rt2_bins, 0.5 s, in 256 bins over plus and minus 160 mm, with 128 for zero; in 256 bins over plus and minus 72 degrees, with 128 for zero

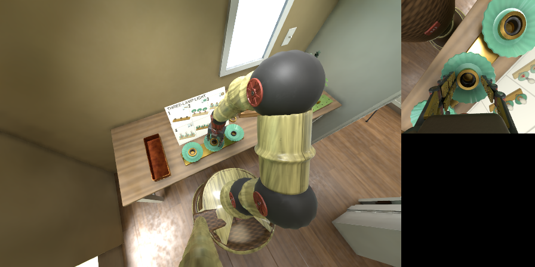R 389 8 99, 1 0 -100, 58 82 0, 65. Base. Camera 39 178 901, 46 -10 -88, -21 -98 0

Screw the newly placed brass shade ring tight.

0 128 128 128 128 128 161 130 128 128 128
